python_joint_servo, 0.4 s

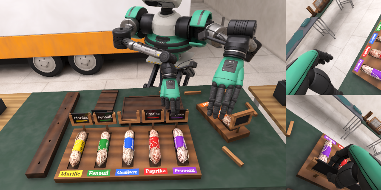R joints 98 -12 -93 63 58 -61 59, 537 253 948, 5 7 -100, 89 45 7, 15, tips 14 32 124, 23 62 126, 6 62 125, -10 39 64, -21 39 58. L joints 91 56 -48 71 67 -84 7, 626 420 1110, 0 0 -100, -100 0 0, 96, tips 15 12 123, 21 -106 124, 4 -106 125, -13 -107 122, -28 -104 102. Torso joints 230. Base. Camera 1148 475 1485, -70 -43 -57, -49 87 -5
right.servo_j([1.716, -0.214, -1.617, 1.103, 1.020, -1.061, 1.030])
right.gripper.move(0.015)
right.move_thumb(0.014, 0.032, 0.124)
right.move_index(0.023, 0.062, 0.126)
right.move_middle(0.006, 0.062, 0.125)
right.move_ring(-0.010, 0.039, 0.064)
right.move_little(-0.021, 0.039, 0.058)
left.servo_j([1.580, 0.970, -0.845, 1.235, 1.173, -1.474, 0.129])
left.gripper.move(0.096)
left.move_thumb(0.015, 0.012, 0.123)
left.move_index(0.021, -0.106, 0.124)
left.move_middle(0.004, -0.106, 0.125)
left.move_ring(-0.013, -0.107, 0.122)
left.move_little(-0.028, -0.104, 0.102)
torso.move(0.230)
base.move(0.000, 0.000, 0.000)

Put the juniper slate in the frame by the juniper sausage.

right.servo_j([1.743, -0.212, -1.587, 1.108, 1.040, -1.091, 1.013])
right.gripper.move(0.020)
right.move_thumb(0.014, 0.029, 0.124)
right.move_index(0.023, 0.064, 0.126)
right.move_middle(0.006, 0.064, 0.125)
right.move_ring(-0.010, 0.040, 0.065)
right.move_little(-0.021, 0.039, 0.060)
left.servo_j([1.580, 0.971, -0.844, 1.236, 1.173, -1.474, 0.129])
